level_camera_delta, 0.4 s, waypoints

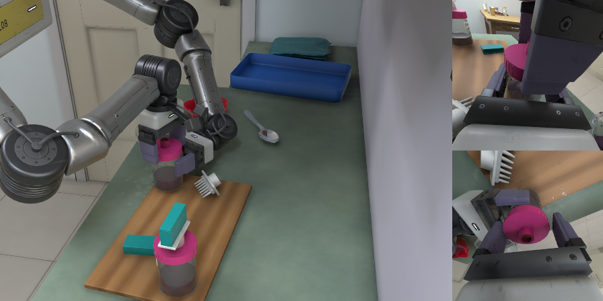R -141 579 954, 0 100 0, -55 0 -83, 83. L -136 620 958, -65 0 -76, -76 0 65, 66. Base. Camera 690, 0 53 85, 100 1 0

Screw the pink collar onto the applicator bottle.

R500500498500400500500 L500499501499500500497 B500500500
